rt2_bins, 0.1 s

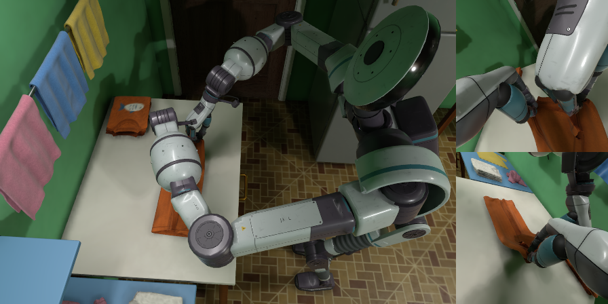R 628 -204 902, 0 0 -100, 80 60 0, 0, tips 22 58 152, 29 75 154, 6 57 153. L 743 -200 900, -1 0 -100, -35 94 0, 0, tips 19 -44 152, 27 -56 152, 6 -58 153. Base. Camera 499 642 1963, 1 -59 -81, -100 -4 1

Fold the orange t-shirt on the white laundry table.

0 128 129 130 128 128 128 255 128 128 128 128 128 128 128 128 128 128 129 130 128 128 128 255 128 128 128 128 128 128 128 128 128 128 128 128
